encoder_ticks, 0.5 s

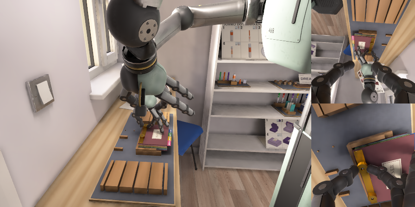R joints 86 11 -110 76 -69 1 -12, 565 -46 73, 1 1 -100, -97 23 -1, 12, tips 0 -17 144, 23 88 141, 0 13 146, -23 77 145. L joints 99 62 -99 103 -63 29 -42, 522 215 272, -1 -57 -82, 100 -2 0, 30, tips 0 25 145, 23 -103 129, 0 -23 146, -23 -102 129. Torso joints 861. Base. Camera 473 642 455, 7 -92 -38, -100 -7 0
3031,2175,801,2908,1265,2059,1917,12,0,-17,144,23,88,141,0,13,146,-23,77,145,3175,2748,926,3225,1329,2382,1566,30,0,25,145,23,-103,129,0,-23,146,-23,-102,129,861,0,0,2048

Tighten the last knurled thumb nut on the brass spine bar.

3026,2179,811,2909,1258,2052,1961,0,0,14,127,23,89,139,0,-28,117,-23,77,145,3175,2749,926,3226,1329,2381,1567,30,0,25,145,23,-103,129,0,-23,146,-23,-102,129,861,0,0,2048
